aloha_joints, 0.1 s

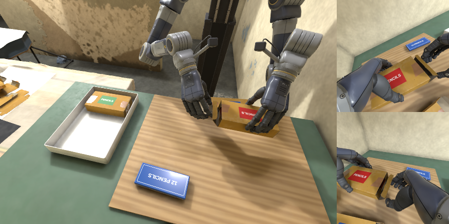R joints 36 33 -60 106 34 -70 50, 503 -19 143, -1 59 -81, 100 0 -1, 41, tips 15 19 124, 21 75 126, 4 75 125, -12 76 122, -27 78 109. L joints 21 33 -32 105 23 -93 27, 517 108 154, -4 -28 -96, -100 3 3, 86, tips 15 3 124, 21 -97 125, 4 -98 125, -13 -97 121, -27 -99 105. Torso joints 579. Base. Camera 919 -87 547, -67 -12 -74, -20 98 3
[0.359, 0.581, -0.557, 1.832, 0.405, -1.629, 0.468, 0.89, 0.015, 0.003, 0.124, 0.021, -0.097, 0.125, 0.004, -0.098, 0.125, -0.013, -0.097, 0.121, -0.027, -0.099, 0.105, 0.627, 0.569, -1.045, 1.854, 0.587, -1.227, 0.867, 0.43, 0.015, 0.019, 0.124, 0.021, 0.075, 0.126, 0.004, 0.075, 0.125, -0.012, 0.076, 0.122, -0.027, 0.078, 0.109, 0.579, 0.000, 0.000, 0.000]

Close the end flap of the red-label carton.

[0.359, 0.582, -0.557, 1.833, 0.405, -1.630, 0.468, 0.73, 0.015, -0.016, 0.126, 0.020, -0.086, 0.127, 0.004, -0.094, 0.125, -0.012, -0.093, 0.122, -0.027, -0.099, 0.105, 0.534, 0.657, -1.048, 1.853, 0.528, -1.315, 0.943, 0.43, 0.015, 0.018, 0.125, 0.021, 0.075, 0.126, 0.004, 0.075, 0.125, -0.012, 0.076, 0.122, -0.027, 0.078, 0.109, 0.579, 0.000, 0.000, 0.000]
